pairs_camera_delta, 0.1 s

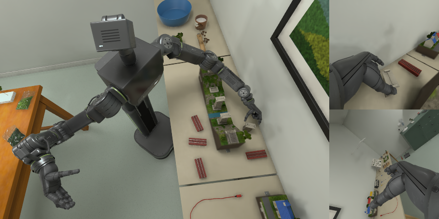R -280 239 492, 99 13 -6, -14 97 -20, 81, tips 13 -10 103, 18 89 104, 3 90 105, -11 90 102, -24 88 86. L 554 75 1025, -13 92 36, -95 -21 21, 48, tips 13 2 105, 13 -80 105, 6 -37 62, -8 -34 55, -17 -33 50. Base. Camera 1115, -10 -43 -90

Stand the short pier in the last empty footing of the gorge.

R: position x=+0 y=+0 z=+0 | L: position x=-1 y=+18 z=+13 rotation rx=+0.0 ry=+0.0 rz=-0.1 grip=-6 thumb thumb_x=+0 thumb_y=-4 thumb_z=+0 index index_x=+0 index_y=+4 index_z=+0 middle middle_x=+0 middle_y=+1 middle_z=+0 little little_x=+0 little_y=+0 little_z=+0 | base forward=+0 left=+0 turn_left=+0.0
